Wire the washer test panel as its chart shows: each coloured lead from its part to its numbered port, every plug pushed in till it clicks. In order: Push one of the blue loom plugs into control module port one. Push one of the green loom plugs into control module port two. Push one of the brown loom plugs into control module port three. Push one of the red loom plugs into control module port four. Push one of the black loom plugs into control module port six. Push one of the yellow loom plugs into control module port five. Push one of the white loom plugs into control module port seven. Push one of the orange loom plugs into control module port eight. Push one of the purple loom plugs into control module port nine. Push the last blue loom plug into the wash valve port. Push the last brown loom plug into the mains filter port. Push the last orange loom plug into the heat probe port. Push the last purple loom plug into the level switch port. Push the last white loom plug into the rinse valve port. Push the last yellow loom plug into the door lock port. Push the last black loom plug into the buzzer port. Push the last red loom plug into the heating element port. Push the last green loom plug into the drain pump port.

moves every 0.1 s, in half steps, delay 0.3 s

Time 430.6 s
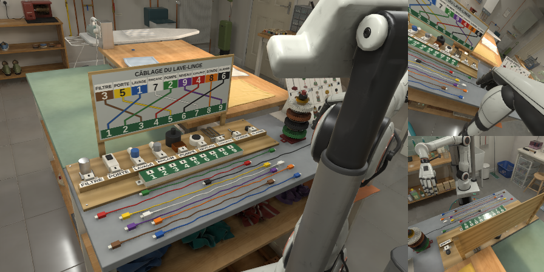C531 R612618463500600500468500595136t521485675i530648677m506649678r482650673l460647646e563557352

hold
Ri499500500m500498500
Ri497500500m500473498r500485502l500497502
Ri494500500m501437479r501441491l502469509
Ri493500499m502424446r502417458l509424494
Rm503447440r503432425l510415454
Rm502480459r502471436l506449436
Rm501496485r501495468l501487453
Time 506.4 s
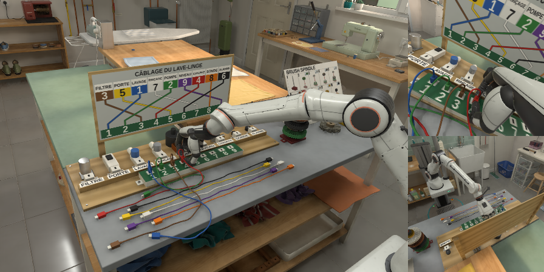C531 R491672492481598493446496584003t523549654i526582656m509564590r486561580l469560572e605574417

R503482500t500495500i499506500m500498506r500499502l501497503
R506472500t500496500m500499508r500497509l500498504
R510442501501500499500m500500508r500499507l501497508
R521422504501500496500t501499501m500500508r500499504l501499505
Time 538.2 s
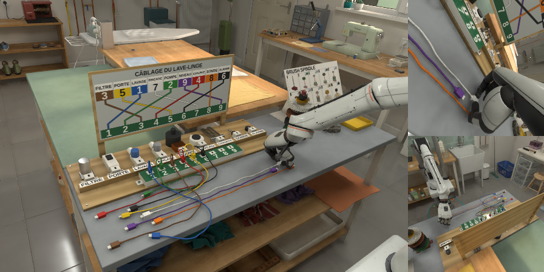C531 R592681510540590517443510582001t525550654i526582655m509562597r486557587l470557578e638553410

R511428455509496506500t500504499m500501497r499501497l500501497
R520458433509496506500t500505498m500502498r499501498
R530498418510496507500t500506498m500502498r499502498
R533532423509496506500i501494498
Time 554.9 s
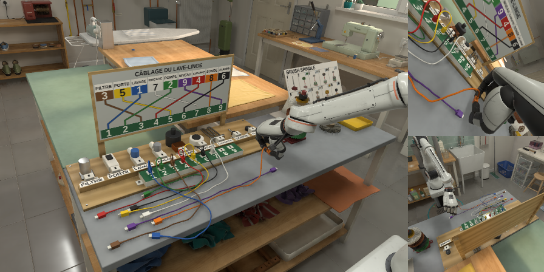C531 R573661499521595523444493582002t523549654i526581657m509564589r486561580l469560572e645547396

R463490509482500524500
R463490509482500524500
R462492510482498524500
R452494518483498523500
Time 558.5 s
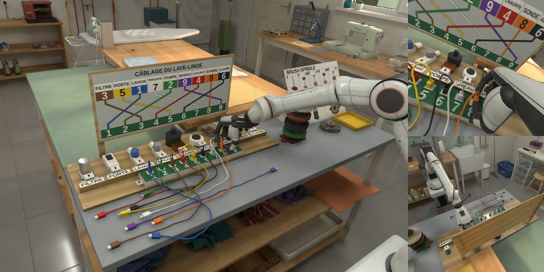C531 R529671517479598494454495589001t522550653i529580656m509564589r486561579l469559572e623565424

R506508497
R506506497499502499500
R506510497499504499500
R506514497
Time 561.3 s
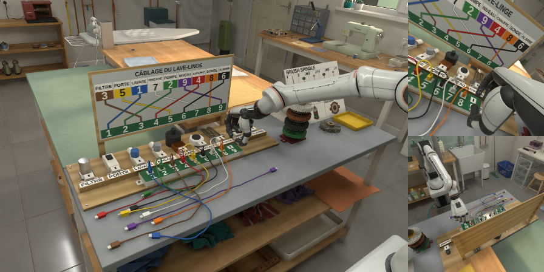C531 R540658513489599501453494588012t524543654i525591657m509562603r486558590l470556580e631556414

R594532458518492467500l501500502
R584542465517494471500l501500502
R576550468515496476500
R566552469515496479500
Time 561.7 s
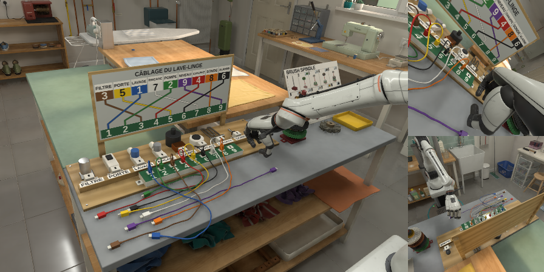C531 R563662504512598517446492584012t524543654i525591656m509562605r486557593l469556582e640550403

R538532481508496486500
hold
hold
hold
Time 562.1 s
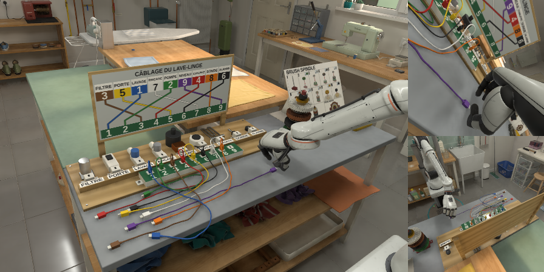C531 R582673497529591530441492580012t524543654i525591656m509562605r486557594l470556584e643548398

hold
R501516501500502500500
R500532503500504500500
R500534503
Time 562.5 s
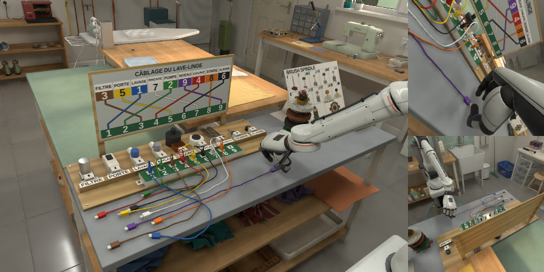C531 R582673497530590530440493580012t524543654i525591656m509562605r486557594l470556584e643548398

R500524500t500502500i500497500
R501514499t500505500i500495500
R501506499
Ri500495500
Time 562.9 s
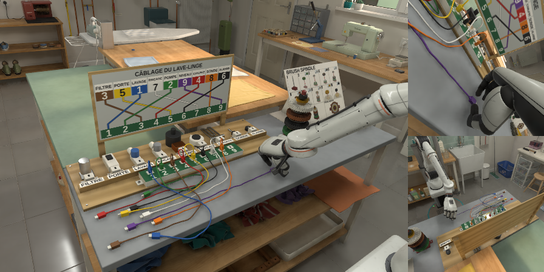C531 R582679498531590530442494581012t524543654i525591656m509562605r486557594l470556584e640550401

Rt500502500i500495500
Rt500502500i500495500
R503500500t500503500i501494500
Rt500499500i500498499
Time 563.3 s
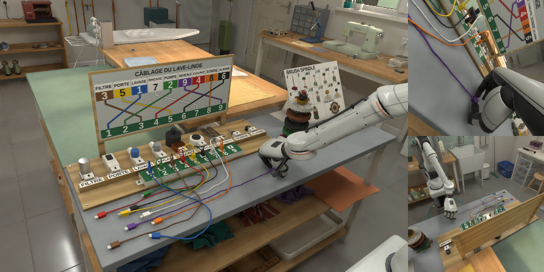C531 R582681497531590530442493581005t524548654i525585657m509562605r486557594l470556584e638550402

Rt501502498i501497497m500500498r500500497l500500498
Rt501505497i501495496m500500495r500500496l501500496
Rr500500496
Rt501506498i501494498m500500495r500500496l501501496
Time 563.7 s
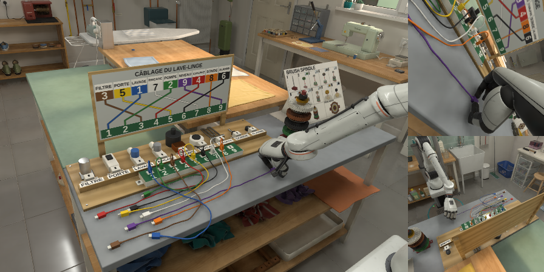C531 R582681497531590530442493581003t524548655i525583657m509562605r486557594l470556584e638550402

Rt501505499i501495499m500500496r500500496l501501496
R503496497t500502500i500498500m500500496r500501496
R508486483m500500496r500501496l500501497
R517476466501498501500m500501496
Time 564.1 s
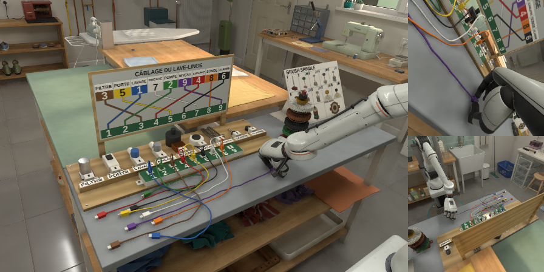C531 R582681497531590530442493581001t524549654i526581656m509562599r486557588l470557579e638550402

R529480442501494501500r499502498
R536498426500492500500t501503499r499502498
R528514446t501504498i501496498m500500499l500501499
R514520472503498494500m500500498r500501497l500501498
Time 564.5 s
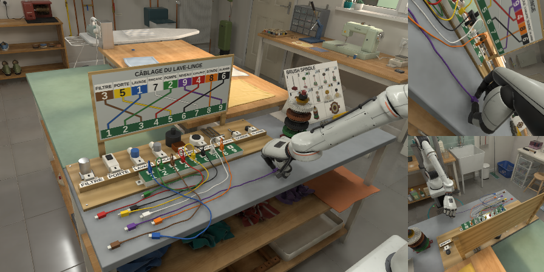C531 R584678492530590531441492580002t524549654i526582657m509563593r486558584l470558576e642549399

R503518489511502480500t501505498i501495498m500501497r500501497l500501498
R497512494522504469500t501506498i501494497r500502498
R494508494529504461500r500502498l500500499
R494510494531504460500
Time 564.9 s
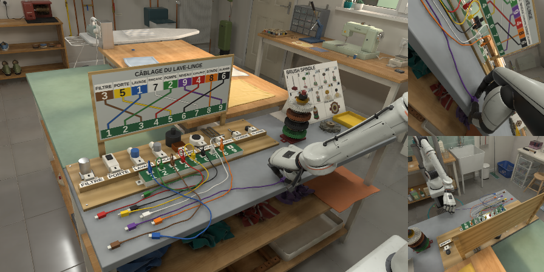C531 R589680482530589534438492578002t525549654i526582657m509563592r486559582l469559574e647547392

R496512496532504459500
R496512496532504459500m500500499
R497514497531504460500
R497514497531504457500
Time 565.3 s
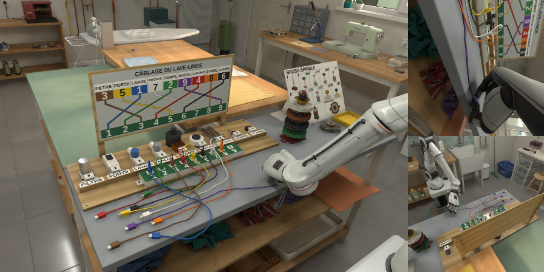C531 R589680482555567550438492578002t523549653i526582656m509564590r486561579l468559573e633550397

R499514499531504457500
R500514497529504461500
R501512499519502474500
hold
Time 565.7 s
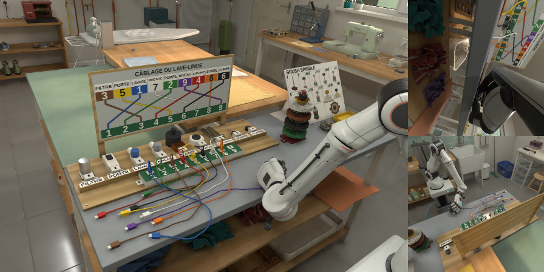C531 R589680482572535560438493578002t522549654i526582656m509564589r486561579l468559572e613561400

hold
R504480501490500510500t504507497i502492496m500500501r499500501
R506454503479498524500t504515494i503485492m500499503r500499502l501500501
R500442508474496536500t504523488i505478486m500499502r500499501
